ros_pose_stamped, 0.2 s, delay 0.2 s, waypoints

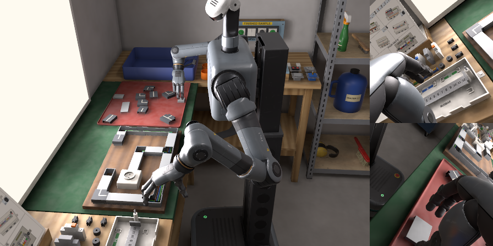R 258 -486 849, 1 1 -100, 10 100 1, 50, tips 17 13 123, 27 80 125, 6 80 125, -13 41 67. L 298 504 1024, 0 0 -100, -100 0 0, 96, tips 17 13 122, 29 -106 123, 6 -107 125, -18 -107 121. Base. Camera 216 1361 1839, 1 -84 -54, -100 1 -4
right_pose: {position: {x: 0.2577, y: -0.4863, z: 0.8486}, orientation: {x: 0.050, y: 0.999, z: 0.003, w: 0.003}}
right_gripper: {position: 0.0503}
right_thumb: {thumb_x: 0.0166, thumb_y: 0.0132, thumb_z: 0.1234}
right_index: {index_x: 0.0266, index_y: 0.0798, index_z: 0.1246}
right_middle: {middle_x: 0.0056, middle_y: 0.0801, middle_z: 0.1246}
right_ring: {ring_x: -0.0131, ring_y: 0.0406, ring_z: 0.0670}
left_pose: {position: {x: 0.2977, y: 0.5042, z: 1.0243}, orientation: {x: -0.706, y: 0.708, z: 0.002, w: 0.000}}
left_gripper: {position: 0.0960}
left_thumb: {thumb_x: 0.0169, thumb_y: 0.0127, thumb_z: 0.1220}
left_index: {index_x: 0.0291, index_y: -0.1060, index_z: 0.1235}
left_middle: {middle_x: 0.0056, middle_y: -0.1069, middle_z: 0.1246}
left_ring: {ring_x: -0.0180, ring_y: -0.1070, ring_z: 0.1210}
base: {forward: 0.0000, left: 0.0000, turn_left: 0.000}

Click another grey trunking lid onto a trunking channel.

right_pose: {position: {x: 0.2571, y: -0.4845, z: 0.8185}, orientation: {x: 0.050, y: 0.999, z: 0.002, w: 0.002}}
right_thumb: {thumb_x: 0.0167, thumb_y: 0.0132, thumb_z: 0.1237}
right_index: {index_x: 0.0267, index_y: 0.0800, index_z: 0.1247}
right_middle: {middle_x: 0.0056, middle_y: 0.0799, middle_z: 0.1247}
right_ring: {ring_x: -0.0132, ring_y: 0.0401, ring_z: 0.0667}
left_pose: {position: {x: 0.2975, y: 0.5042, z: 1.0243}, orientation: {x: -0.707, y: 0.707, z: 0.000, w: 0.000}}
